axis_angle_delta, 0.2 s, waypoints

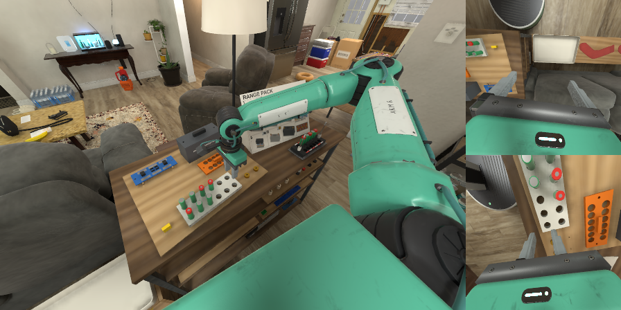R 456 -202 144, -1 -1 -100, 99 14 -1, 33. L 405 350 366, 0 0 -100, 0 100 0, 110. Base. Head -28 45. Camera 126 -37 598, 63 -33 -71, -46 -89 0

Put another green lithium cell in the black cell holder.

right position: -0.8 5.4 -0.6; rotation: 0.95 0.04 0.32 0.2
left position: 0.0 0.0 0.0; rotation: -0.26 -0.96 -0.06 0.1
head: 0.1 0.0
